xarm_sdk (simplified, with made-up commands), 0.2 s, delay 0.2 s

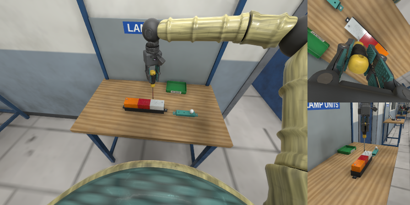R 676 71 275, 1 0 -100, -43 90 0, 32. Camera 129 8 656, 68 7 -73, 10 -99 0
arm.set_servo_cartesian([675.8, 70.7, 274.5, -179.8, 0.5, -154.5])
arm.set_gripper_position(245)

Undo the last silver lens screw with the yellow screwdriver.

arm.set_servo_cartesian([676.6, 32.3, 274.1, -179.8, 0.5, -199.6])
arm.set_gripper_position(177)
